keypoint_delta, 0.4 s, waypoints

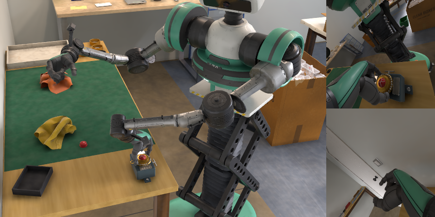R -312 602 1164, 52 10 -85, -85 -6 -53, 24, tips 15 20 124, 15 74 125, 6 44 75, -10 40 66, -21 39 59. L -56 921 1132, 1 100 3, -59 2 -80, 37, tips 15 -11 124, 15 -82 125, 6 -44 74, -10 -40 66, -21 -39 60. Base. Camera 983, 1 53 85, 100 -2 0

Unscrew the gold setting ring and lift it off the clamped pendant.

R500500500497500498504500502t500501500i499500500m500500500r500500500l500500500 L500502500502501503497501496t500498500i500501500m500500500r500500500l500500500 B500500500
